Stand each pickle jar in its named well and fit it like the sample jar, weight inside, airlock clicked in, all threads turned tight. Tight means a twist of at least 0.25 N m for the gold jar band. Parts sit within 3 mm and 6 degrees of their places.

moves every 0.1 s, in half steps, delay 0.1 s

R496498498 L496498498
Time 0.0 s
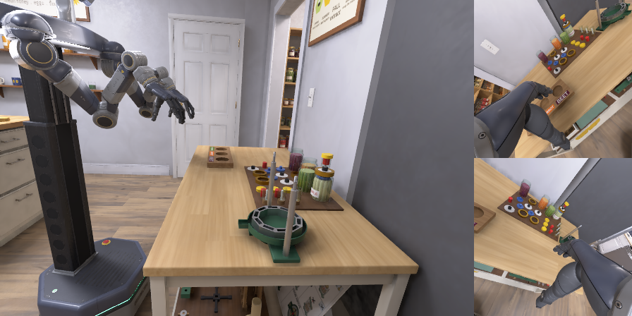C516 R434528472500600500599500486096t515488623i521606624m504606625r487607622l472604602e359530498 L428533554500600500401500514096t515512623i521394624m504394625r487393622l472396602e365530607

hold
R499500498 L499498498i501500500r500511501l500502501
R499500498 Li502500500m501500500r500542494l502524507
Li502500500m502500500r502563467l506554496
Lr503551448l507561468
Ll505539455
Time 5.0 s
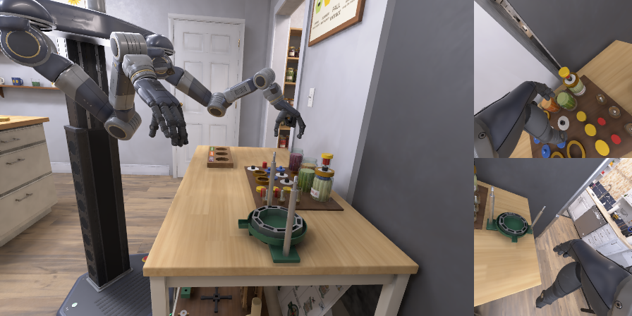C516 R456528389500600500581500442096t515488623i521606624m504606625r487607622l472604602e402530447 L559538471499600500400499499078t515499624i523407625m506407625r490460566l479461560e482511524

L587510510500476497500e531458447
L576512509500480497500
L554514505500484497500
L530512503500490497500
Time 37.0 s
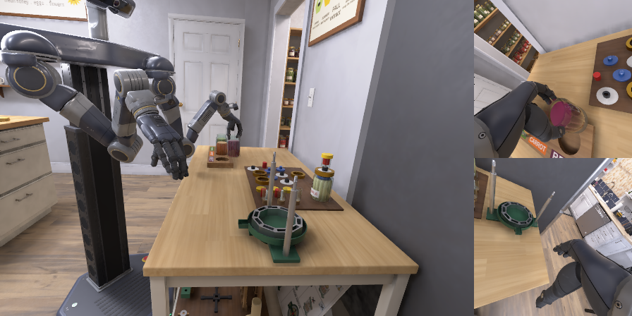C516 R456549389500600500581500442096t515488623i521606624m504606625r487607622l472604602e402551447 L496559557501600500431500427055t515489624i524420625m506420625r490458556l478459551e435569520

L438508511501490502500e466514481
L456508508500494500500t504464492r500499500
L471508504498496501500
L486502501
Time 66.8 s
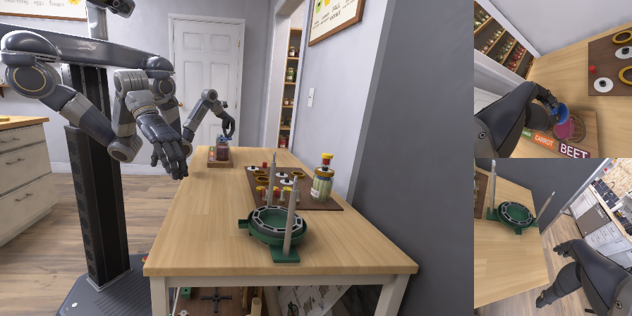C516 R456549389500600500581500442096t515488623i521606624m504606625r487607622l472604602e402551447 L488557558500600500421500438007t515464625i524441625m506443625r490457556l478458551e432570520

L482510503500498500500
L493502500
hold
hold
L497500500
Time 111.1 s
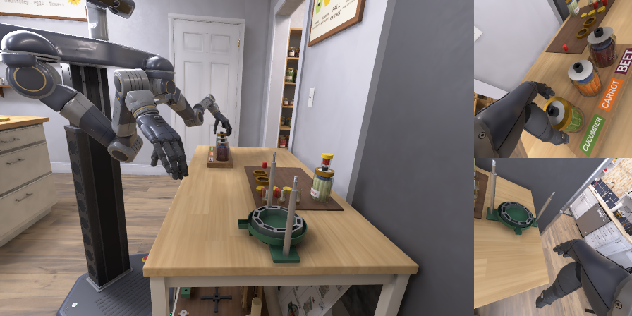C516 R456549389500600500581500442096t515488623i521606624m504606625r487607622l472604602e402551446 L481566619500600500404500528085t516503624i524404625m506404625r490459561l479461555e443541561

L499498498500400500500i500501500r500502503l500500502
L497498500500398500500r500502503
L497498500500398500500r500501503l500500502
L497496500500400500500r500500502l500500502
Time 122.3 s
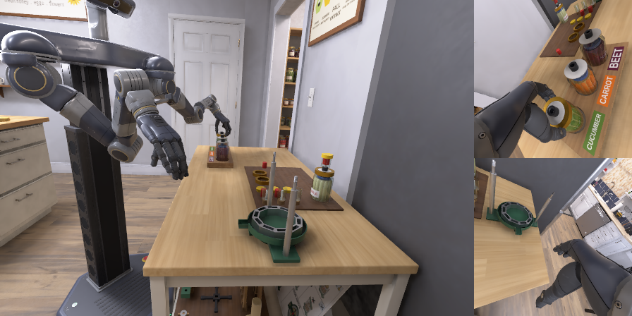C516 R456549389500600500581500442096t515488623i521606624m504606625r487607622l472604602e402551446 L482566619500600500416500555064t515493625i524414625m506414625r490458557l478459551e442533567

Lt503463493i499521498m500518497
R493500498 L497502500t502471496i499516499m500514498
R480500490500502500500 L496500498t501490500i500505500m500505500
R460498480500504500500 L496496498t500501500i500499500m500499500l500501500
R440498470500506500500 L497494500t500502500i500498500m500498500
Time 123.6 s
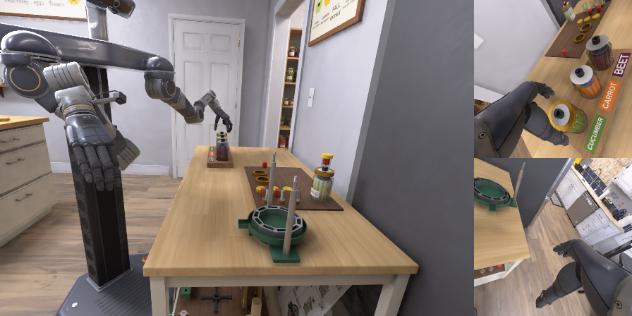C516 R420549369500600500572500431096t515488623i521606624m504606625r487607622l472604602e406552434 L482558619500600500408500539089t515506625i524402625m506401626r490460563l479460555e444537563

R421500457500508500500e564440472 L520478460500428500500r500500502
R421500457500510500500e564434455 L527482443500426500500l500500501
R421500457500510500500e561428438 L534484428500426500500
R418500456500508503500e551424420 L539484419500428500500l500499501
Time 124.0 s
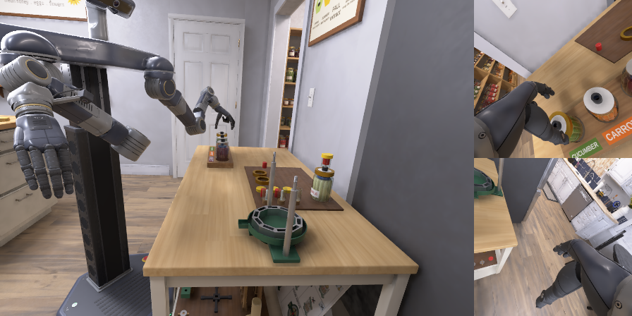C516 R403549360501600500567500426096t515488623i521606624m504606625r487607622l472604602e420538424 L487554608500600501401500484089t515505625i524402625m507401626r490460566l479462558e450551547

R419500458500508503500e537422408 L541486415499430498500
R422500458500508500500e526420401 L542492412499440498500l500499501
R424498461500508500500e514422400 L543498411498452501500
R440498470498506501500e500438423 L543504411498466501500
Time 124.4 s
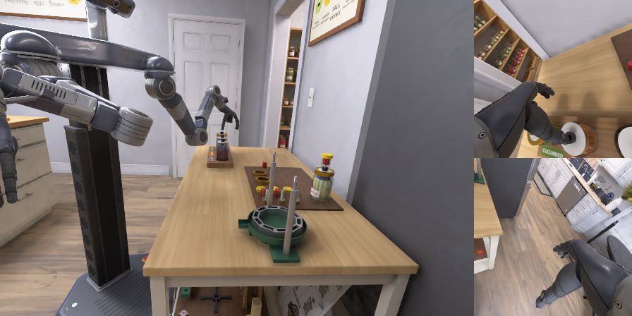C516 R385549350501600500563500422096t515488623i521606624m504606625r487607622l472604602e426520401 L497552589500600500421500439089t515505625i524402625m507401626r490460566l479461559e452559530

R459500478498504501500e498454450 L545510412500480500500
R477498489e499474476 L545518412500498500500
R492498499 L545524412499512498500
L544530415497522500500
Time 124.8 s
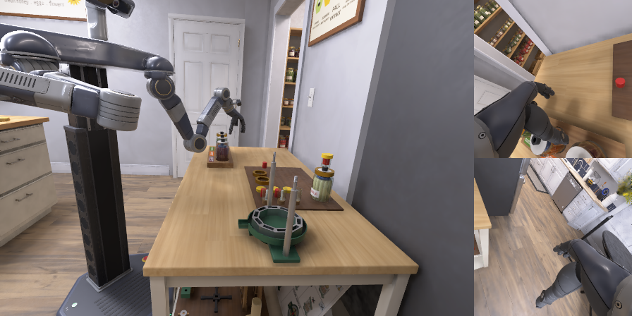C516 R378549346500600500561500420096t515488623i521606624m504606625r487607622l472604602e425513394 L508555569500600501427501432089t515505625i524402625m507401626r490460566l479461559e450564519

L543532416498530501500
L541532415500532500500
L541532415500532500500
L541534415499532498500
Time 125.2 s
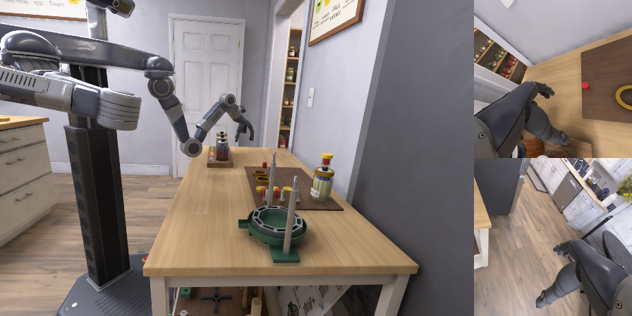C516 R378549346500600500560500420096t515488623i521606624m504606625r487607622l472604602e425513394 L518563550500600500414500449089t515505625i524402625m507401626r490460566l479461559e447567513

L541534415499532498500
L541532415500532500500
L541530418500532500500
L539530421499530498500
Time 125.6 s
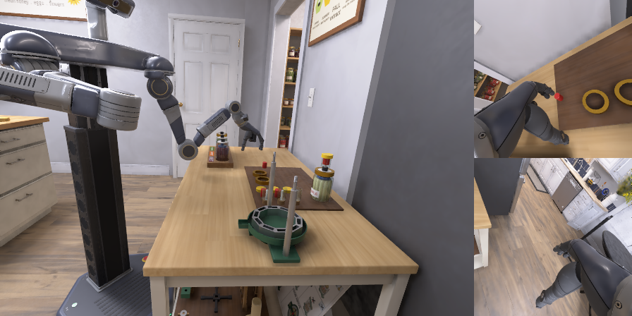C516 R378549346500600500560500420096t515488623i521606624m504606625r487607622l472604602e425513394 L528570531500600501404500472089t515505625i524402625m507401626r490460566l479461559e445568510

L535528429499528498500
L525520449499520498500
L515510467499512498500
L507504485
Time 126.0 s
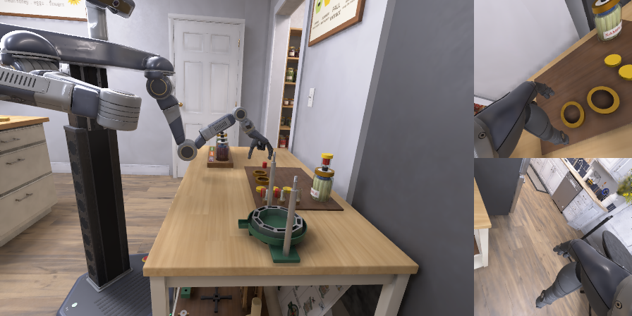C516 R378549346500600500560500420096t515488623i521606624m504606625r487607622l472604602e425513394 L535576517500600500401500490089t515505625i524402625m507401626r490460566l479461559e445568508

L500500497
hold
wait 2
L498498501500502500500
R496500501
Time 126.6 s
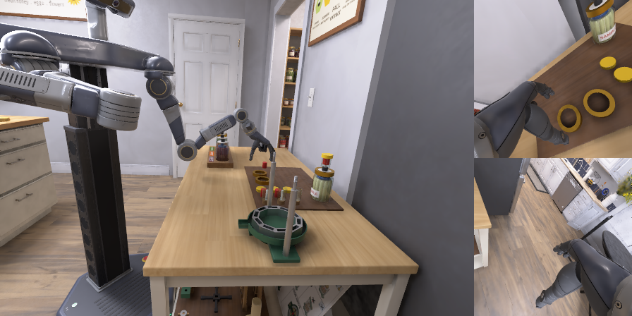C516 R378549346500600500560500420096t515488623i521606624m504606625r487607622l472604602e425513394 L535576516500600500400500491089t515505625i524402625m507401626r490460566l479461559e445568508

L497498500500500500500
hold
hold
hold
hold
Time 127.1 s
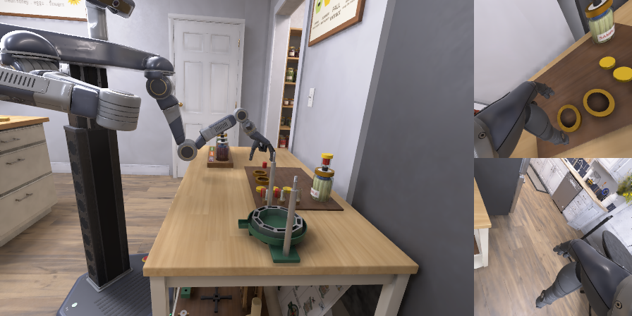C516 R378549346500600500560500420096t515488623i521606624m504606625r487607622l472604602e425513394 L535576516500600500400500491089t515505625i524402625m507401626r490460566l479461559e445568508

L499498498 B500499502
L501498494500502500500 B501498504
L503498490 B502497506
L506498488500504500500 B502496508
R499500498 L507498485500504500500 B503495511
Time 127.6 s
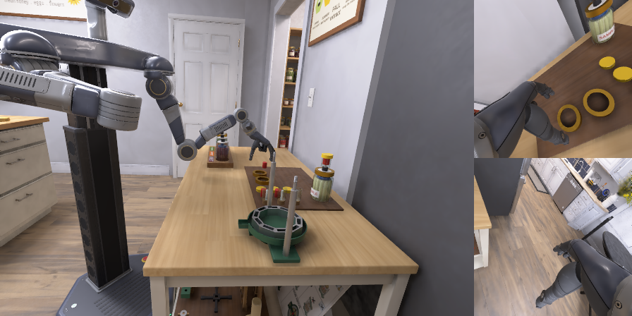C516 R380549345500600500562500421096t515488623i521606624m504606625r487607622l472604602e427513393 L535576515500600500400500491089t515505625i524402625m507401626r490460566l479461559e445567508

L505498484500506500500 B503495513
L507498482500506500500 B503494514
L509498481499506498500 B504493516
L509498478499508498500 B505492517
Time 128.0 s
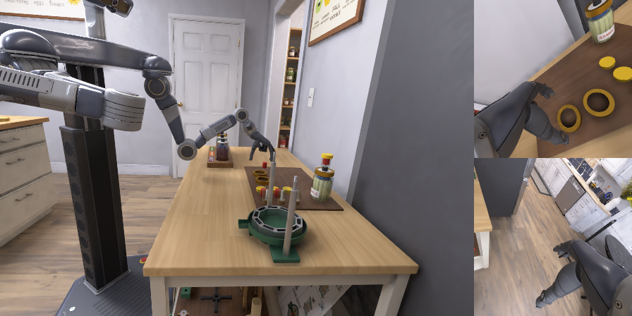C516 R385549343500600500565500424096t515488623i521606624m504606625r487607622l472604602e430513393 L535576516500600500400500491089t515505625i524402625m507401626r490460566l479461559e445567508

L511500474502508499500 B505491518
L513498473502508499500 B505491520
L513496473500508500500 B505491521
L513498473500508500500 B505490522
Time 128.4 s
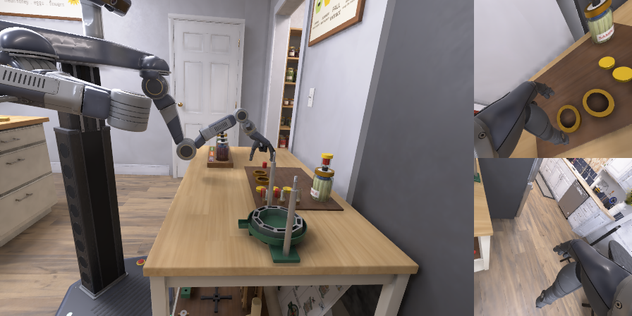C516 R392549339500600500569500428096t515488623i521606624m504606625r487607622l472604602e434513392 L536576515500600500400500492089t515505625i524402625m507401626r490460566l479461559e445566507

L513500470500508500500 B505490523
L513498470499510498500 B506490523
L515498469499510498500 B506490523
L515498469500508500500 B506489523
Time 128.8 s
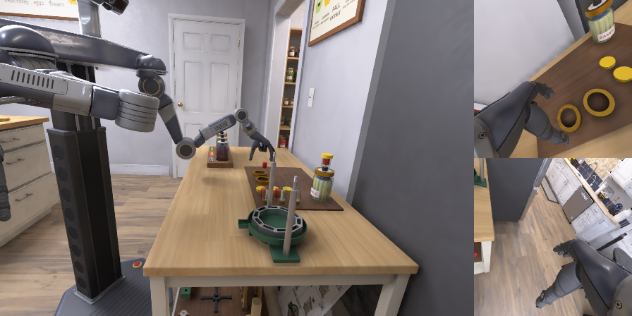C516 R401549336500600500574500433096t515488623i521606624m504606625r487607622l472604602e439513392 L535576516500600500400500492089t515505625i524402625m507401626r490460566l479461559e444565507

L513498470500508500500 B506489523
L513498470500510500500 B506490523
L513498470500510500500 B505491522
L513500473500508500500 B505490521
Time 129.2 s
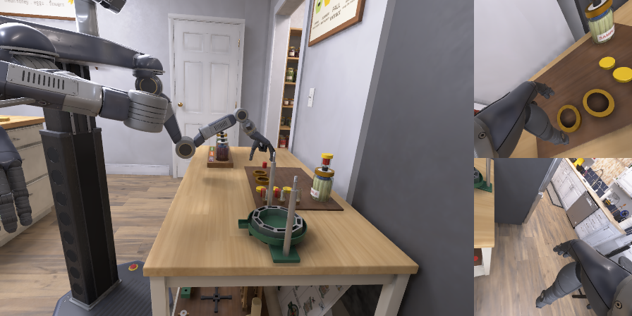C516 R410549333500600500579500438096t515488623i521606624m504606625r487607622l472604602e444513391 L535576515500600500400500492089t515505625i524402625m507401626r490460566l479461559e443563506

L511498474499508498500 B505490521
L511498474499508498500 B505491520
L511498477500508500500 B505492518
L510498480500506500500 B504493516
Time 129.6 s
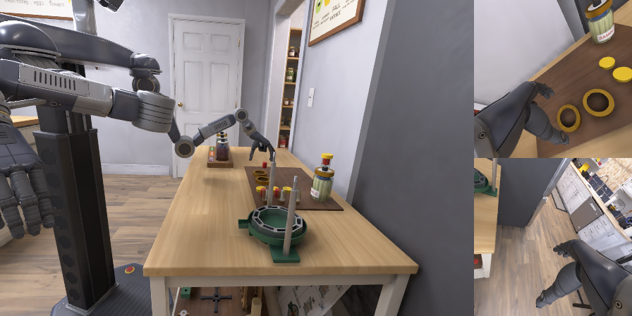C516 R418549331500600500583500444096t515488623i521606624m504606625r487607622l472604602e449513391 L535576515500600500400500492089t515505625i524402625m507401626r490460566l479461559e443562505

L509500481500506500500 B504494515
L505498484 B503494513
L505498486500504500500 B503495511
L503498488500504500500 B502496510
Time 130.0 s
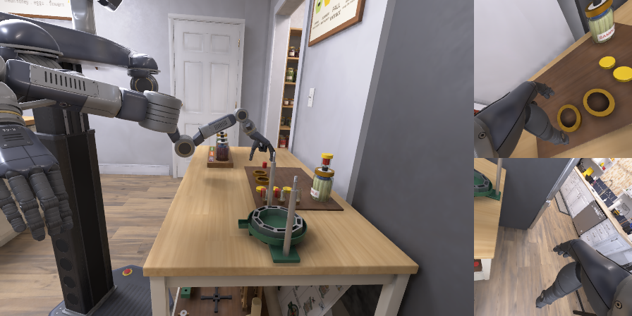C516 R424549330500600500585500447096t515488623i521606624m504606625r487607622l472604602e452513392 L535576516500600500400500491089t515505625i524402625m507401626r490460566l479461559e442562505

L503498490 B502496508
L502498493499502498500 B501497505
B501499503
hold
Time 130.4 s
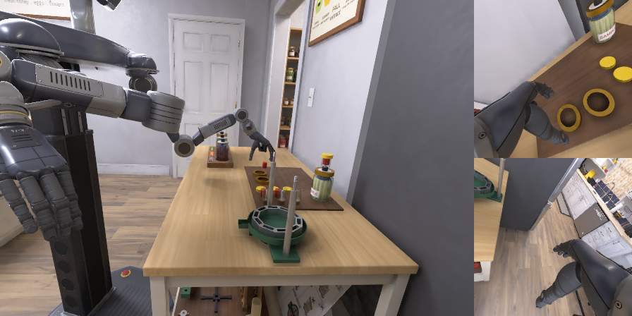C516 R427549330500600500586500449096t515488623i521606624m504606625r487607622l472604602e453513392 L535576515500600500400500491089t515505625i524402625m507401626r490460566l479461559e442562505

L498500501
hold
hold
hold
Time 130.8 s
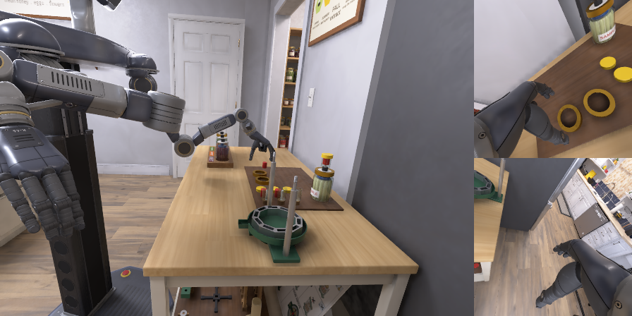C516 R427549330500600500586500449096t515488623i521606624m504606625r487607622l472604602e453513392 L535576516500600500400500491089t515505625i524402625m507401626r490460566l479461559e442562505

Le500498513
Le495496531
Le494492542
Le492490546
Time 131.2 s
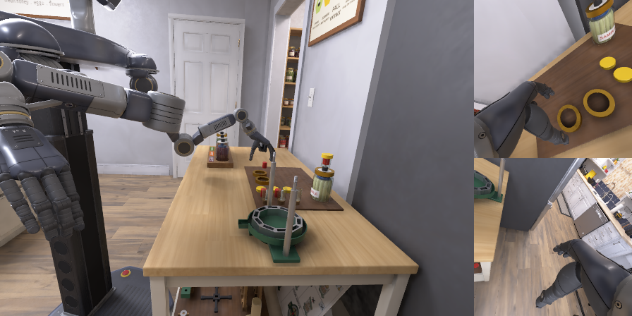C516 R427549330500600500586500449096t515488623i521606624m504606625r487607622l472604602e453513392 L535576516500600500400500491089t515505625i524402625m507401626r490460566l479461559e441561510

Le493488548
Le494486549
Le496482548
Le496478548
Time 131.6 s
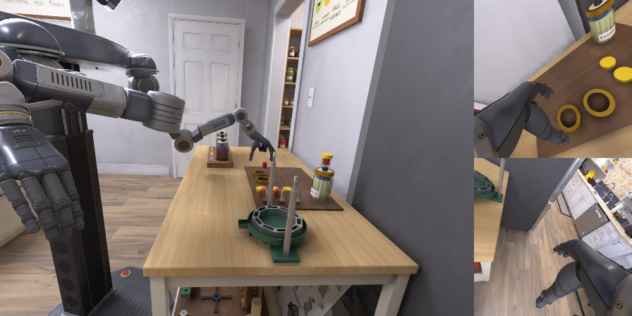C516 R427549330500600500586500449096t515488623i521606624m504606625r487607622l472604602e453513392 L535576516500600500400500491089t515505625i524402625m507401626r490460566l479461559e439558521

Le496476548
Le497472550
Le498468551
L499496498e500462550
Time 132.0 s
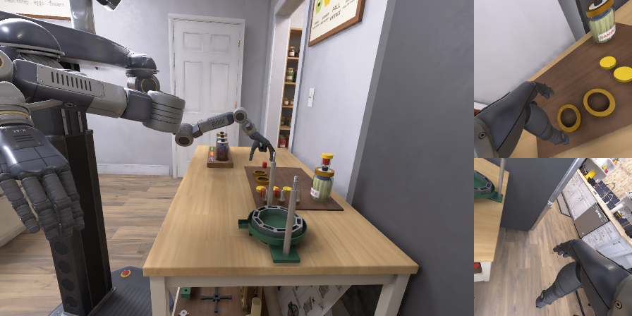C516 R427549330500600500586500449096t515488623i521606624m504606625r487607622l472604602e453513392 L535576516500600500400500491089t515505625i524402625m507401626r490460566l479461559e438552532

Le501458549
Le501454549
Le502450546
Le504446542
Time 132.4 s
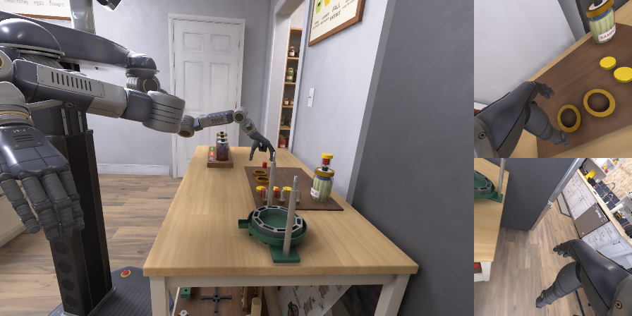C516 R427549330500600500586500449096t515488623i521606624m504606625r487607622l472604602e453513392 L535576516500600500400500491089t515505625i524402625m507401626r490460566l479461559e438542543

L497498500e504460529
Le503484510
hold
hold
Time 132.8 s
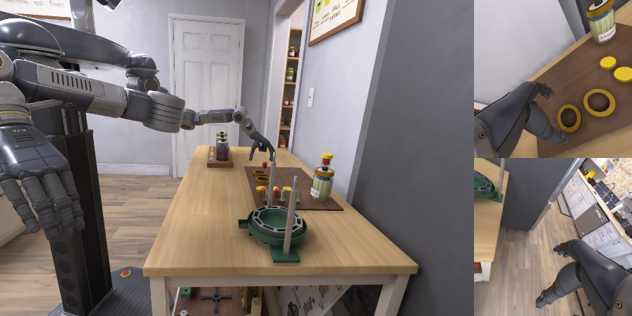C516 R427549330500600500586500449096t515488623i521606624m504606625r487607622l472604602e453513392 L535576516500600500400500491089t515505625i524402625m507401626r490460566l479461559e438537547

hold
L497496500500494500500
L499502498500488500500
L499532498502490499500
L499562498502492499500
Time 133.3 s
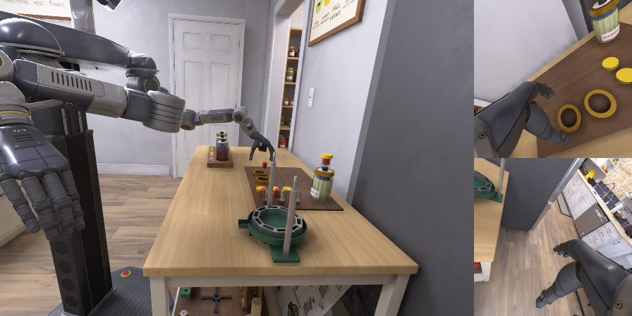C516 R427549330500600500586500449096t515488623i521606624m504606625r487607622l472604602e453513392 L536577516500600500401500486089t515505625i524402625m507401626r490460566l479461559e438539545

L499560498500494500500e495522486
L497542500e500510493
L497520500
hold
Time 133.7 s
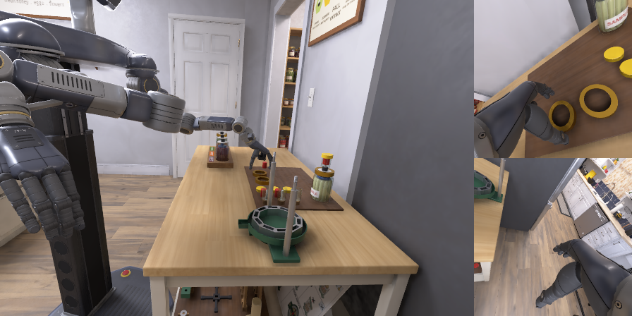C516 R428549330500600500586500449096t515488623i521606624m504606625r487607622l472604602e453513392 L535589516500600500402500482089t515505625i524402625m507401626r490460566l479461559e437542543

hold
L497512500t500497500i500504500m500503500
L497524500t500496500i500505500m500504500
L497524500t500496500m500504500
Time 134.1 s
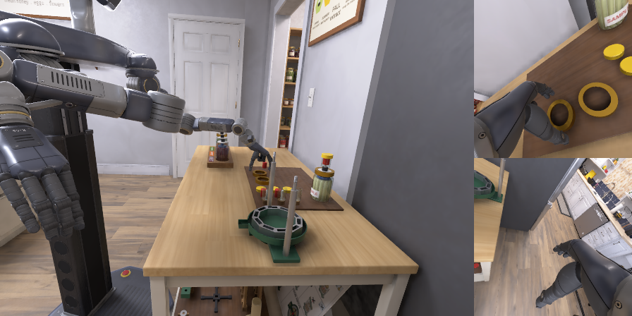C516 R427549330500600500586500449096t515488623i521606624m504606625r487607622l472604602e453513392 L535591516500600500402500482085t515503625i524404626m506403626r490460566l479461559e436543542

L498516501t500496500i500504500m500504500
Lt500496500i500504500m500505500
Li500505500
Lt499497500i500504500m500505500
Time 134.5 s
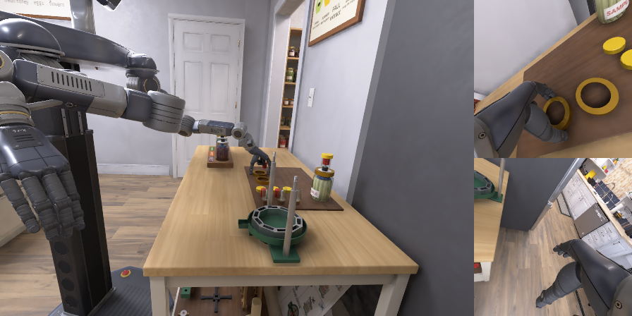C516 R427549330500600500586500449096t515488623i521606624m504606625r487607622l472604602e453513392 L535595516500600500402500482074t516498625i524410626m506408626r490460566l479461559e436544542

Lt499497500i500505500m500505500
L497500500t500497500i500505500m500505500
Lt500500499i499500500m500505500
Li499500500m500501500
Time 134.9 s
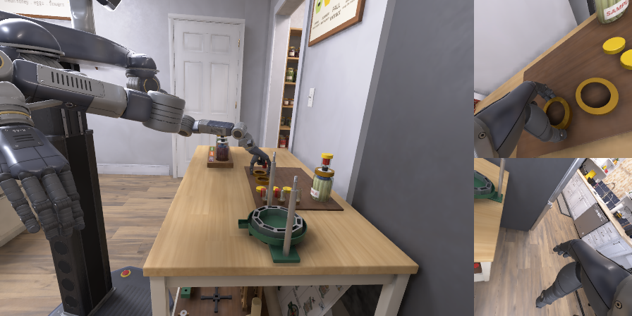C516 R427549330500600500586500449096t515488623i521606624m504606625r487607622l472604602e453513392 L535595516500600500402500482068t515496625i524414625m506413626r490460566l479461559e436544542

L497496500t501484500i499507500m500507499r500500499l500500499
L497478500t502467497i499516499m500514497r500500497l500500497
L495456504500496500500t503457492i499521497m499520495l501500497
L486436518500488500500t502459492i499521497r500500497
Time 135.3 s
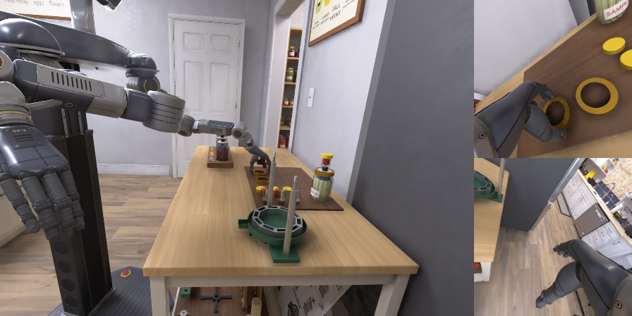C516 R428549330500600500586500449096t515488623i521606624m504606625r487607622l472604602e453513392 L535592516500600500402500482065t515494624i523415626m506414625r490460564l478461557e436543543

L475422533500478500500t502457491i498524497m499523495r500500497l501499498e495476524
L461420549500466500500l501499498
L454426562500458500500m500522495r500500497l500500498
L449436570501452502500i499523497r500500497l500500498
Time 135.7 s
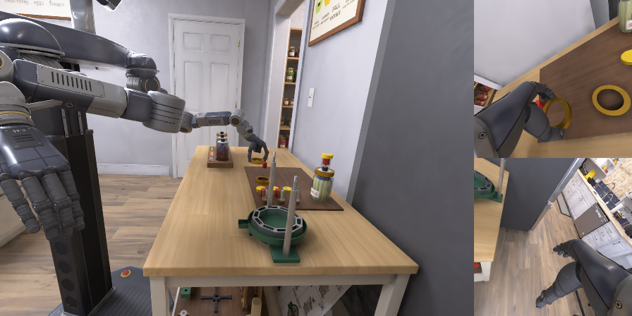C516 R427549330500600500586500449096t515488623i521606624m504606625r487607622l472604602e453513392 L529576525501600500407500462064t515494625i523416625m505415625r490460561l479460555e432540548

L446444575501450502500e481486519
L443450577500448500500r500499497l500499498e481486519
L441454578500446500500e485486516
L442456580501446502500e488486514
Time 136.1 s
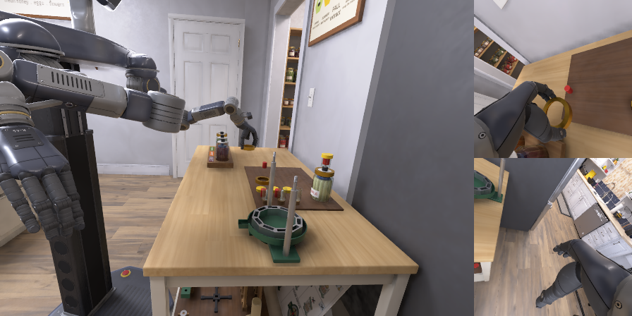C516 R427549330500600500586500449096t515488623i521606624m504606625r487607622l472604602e453514392 L517564542501600500429501430064t515494625i524416626m506415625r490459558l479460552e427537552

L441458581500446503500r499499499l500499499e490484513
L441460581500444500500e490484513
L439462582501444502500e488484514
L439468582501444502500r500498499e492482513
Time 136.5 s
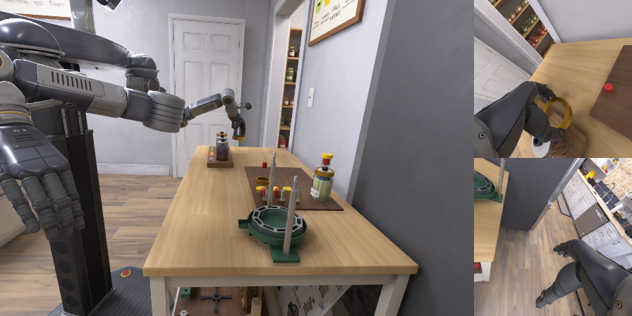C516 R427549330500600500586500449096t515488623i521606624m504606625r487607622l472604602e453513392 L504555560501600500464500407064t515494625i524416626m506415625r490458556l478458551e424534555

L439472585500442500500e491482512
L436482585500442500500e490486510
L439498582501444502500e490492507
L448524571501452502500e490506500
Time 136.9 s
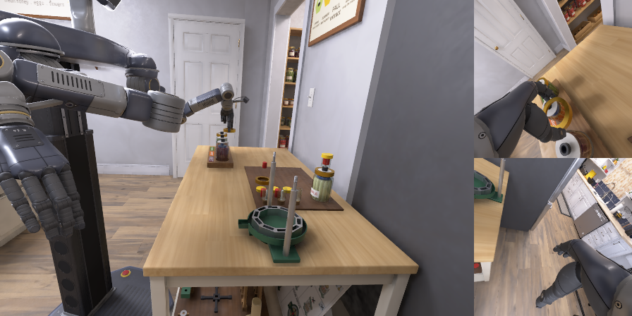C516 R427549330500600500586500449096t515488623i521606624m504606625r487607622l472604602e453513392 L491550579501600500507500400064t515494625i524416626m506415625r490457556l478458551e421532557

L459544553500464500500e488516494
L476548528500478500500e490518493
L490536510t504456490
L497518500
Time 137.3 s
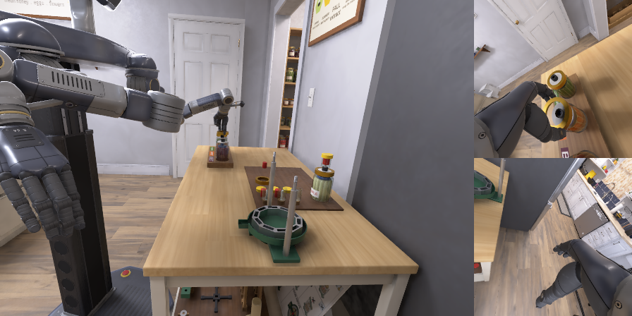C516 R427549330500600500586500449096t515488623i521606624m504606625r487607622l472604602e453513392 L484560589500600499531499405064t515494625i524416626m506415625r490457556l478458551e418535556

L498504497
hold
hold
hold
L497502500
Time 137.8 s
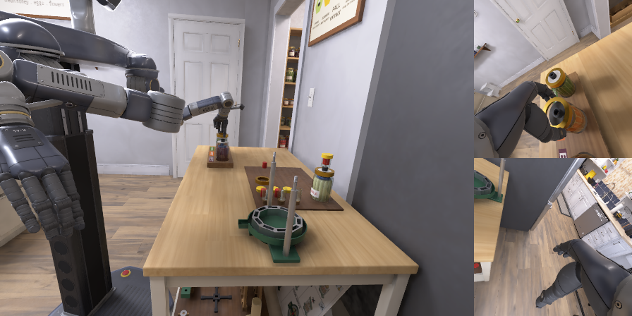C516 R427549330500600500586500449096t515488623i521606624m504606625r487607622l472604602e453513392 L484561589500600500530500405064t515494625i524416625m506415625r490457556l478458551e418536555

L497506502
L497510502
L497510500
L499508498
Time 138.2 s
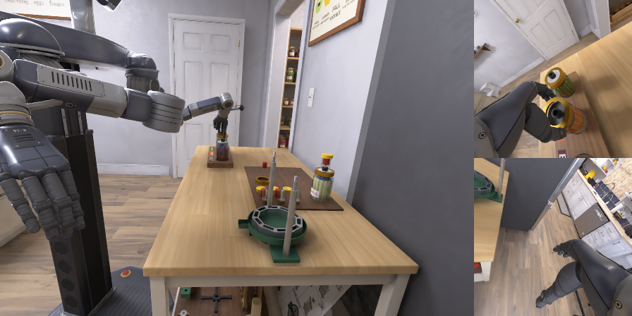C516 R427549330500600500586500449096t515488623i521606624m504606625r487607622l472604602e453513392 L484563590500600500530500405064t515494625i524416626m506415625r490457556l478458551e418537555

L497508500
L497506500
hold
hold
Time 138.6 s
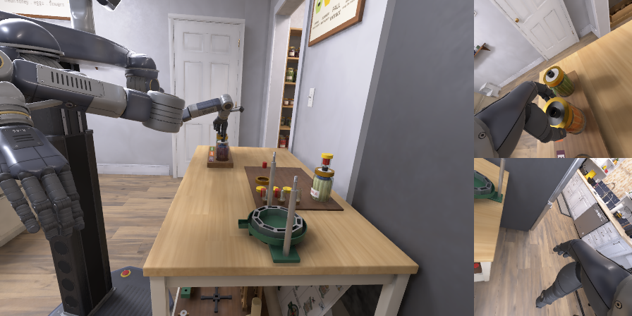C516 R427549330500600500586500449096t515488623i521606624m504606625r487607622l472604602e453513392 L484564589500600500530500405064t515494625i524416626m506415625r490457556l478458551e417537554

hold
L499504498500528500500
L499506498500558500500
L499506498500578500500e427510502
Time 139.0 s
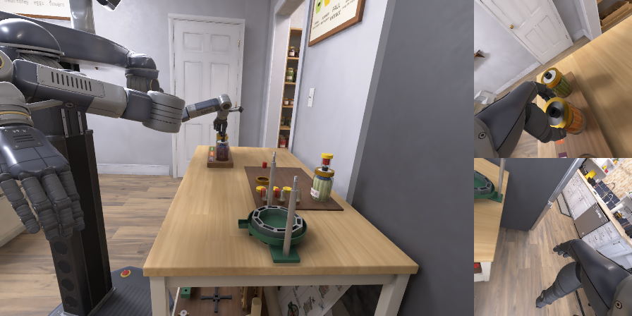C516 R427549330500600500586500449096t515488623i521606624m504606625r487607622l472604602e453513392 L484564589500600500510500400063t515494625i524416625m506415625r490457556l478458551e412539554

L500506500500590500500
L499506498498594501500e440536472
L499506498500592500500e467558455
L499508498500594500500i497523496m501521495e473538467
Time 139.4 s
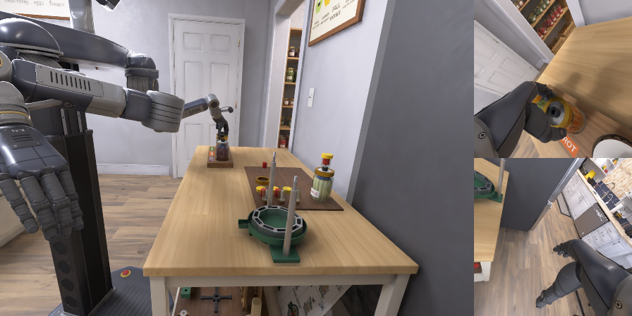C516 R427549330500600500586500449096t515488623i521606624m504606625r487607622l472604602e453513392 L484565589500600500444500417063t516494624i524416625m506415625r490457556l478458551e399545550

L499506498500596500500e481514484
L499506498499594498500e498506494
L499506498499592498500e526510495
L499506498500592500500e556508498
